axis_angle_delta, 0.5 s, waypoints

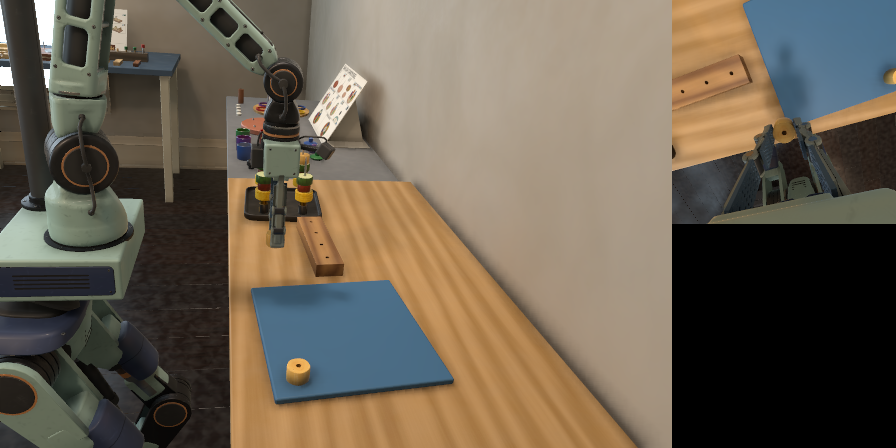R 367 -30 133, 0 -1 -100, 0 -100 1, 34. Base. Camera 278 -940 578, 20 89 -42, 98 -17 9

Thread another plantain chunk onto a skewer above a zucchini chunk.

position: 0.0 12.0 3.3; rotation: 0.96 0.26 0.11 0.5; gripper: 2.5
base: 0.0 0.0 0.0
